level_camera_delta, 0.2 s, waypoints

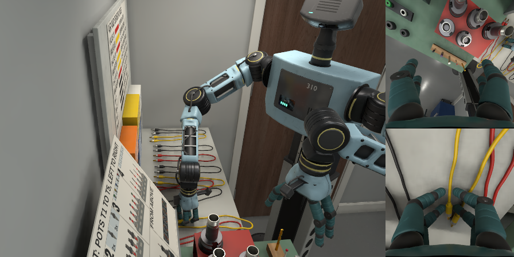R 20 830 772, 0 100 0, 38 0 -93, 12, tips 19 -15 130, 19 13 130, -19 14 130, -19 -16 130. L 258 471 458, 0 100 0, -60 0 80, 112, tips 19 66 131, 19 -66 131, -19 -66 131, -19 66 131. Base. Camera 1646, 3 49 87, 100 -5 0

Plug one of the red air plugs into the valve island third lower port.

R500500500500500500516t500493501i500509501m500508501r500495501 L500500500 B500500500
